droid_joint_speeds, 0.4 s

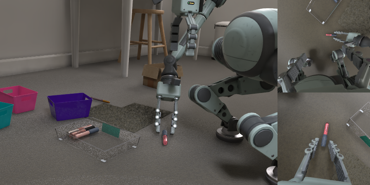R joints 13 35 -62 57 107 -27 -102, 391 -186 25, 19 55 -82, 96 -26 4, 36. L joints 33 6 -67 95 33 -101 70, 400 -79 296, 0 0 -100, 0 -100 0, 116. Torso joints 22. Camera 693 707 391, -21 -94 -25, -98 21 5

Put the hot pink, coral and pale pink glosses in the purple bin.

[-0.02, -0.02, 0.03, -0.02, 0.02, 0.00, -0.06, 0.89, 0.00, 0.00, 0.00, 0.00, 0.00, 0.00, 0.00, 0.00, 0.000]
